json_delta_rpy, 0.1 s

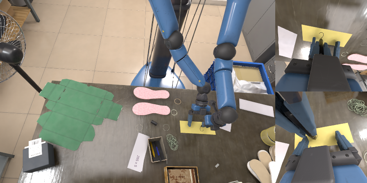R 584 132 19, 75 -3 -66, -4 -100 0, 94. L 599 156 73, -11 0 -99, -5 -100 1, 16. Base. Camera 882 -271 973, -47 4 -88, -1 100 5

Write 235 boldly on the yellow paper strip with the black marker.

{"left": {"position": {"x": -2.5, "y": 2.0, "z": 0.0}, "grip": 0.00}}
